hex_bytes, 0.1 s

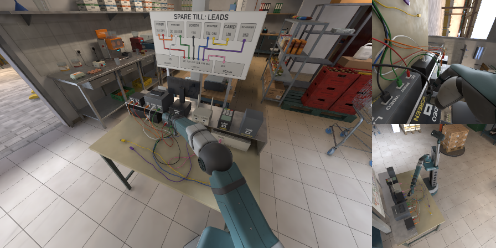R -105 573 705, 25 61 75, -92 -9 37, 2, tips 15 33 124, 17 63 126, 6 38 70. Base. Head 32 42. Camera 766, 0 67 74, 100 0 0

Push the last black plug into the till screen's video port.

7FA8047FE80D7FC802FFF800800800800800800800800800800800800800800
